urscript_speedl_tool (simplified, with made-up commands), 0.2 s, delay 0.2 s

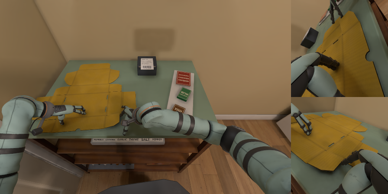R -97 509 280, -47 86 -21, -29 8 95, 81, tips 13 -11 103, 12 88 104, 3 129 85. L -334 525 318, -6 99 13, -81 3 -58, 81, tips 12 11 103, 18 -89 104, 3 -90 105. Base. Camera 537, 1 76 65, 100 -1 0

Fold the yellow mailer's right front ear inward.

right: speedl(in_tool([0.072, 0.006, -0.021, -0.09, -0.26, -0.05]), a=5)
right: rq_move(0)
right: set_thumb([0.000, 0.000, 0.000])
right: set_index([0.000, 0.000, 0.000])
right: set_middle([0.000, 0.000, 0.000])
left: speedl(in_tool([0.001, -0.002, -0.001, 0.00, 0.00, 0.00]), a=5)
left: rq_move(0)
left: set_thumb([0.006, -0.005, 0.001])
left: set_index([0.000, 0.000, 0.000])
left: set_middle([0.000, 0.000, 0.000])
set_base([0.000, 0.000, 0.00])
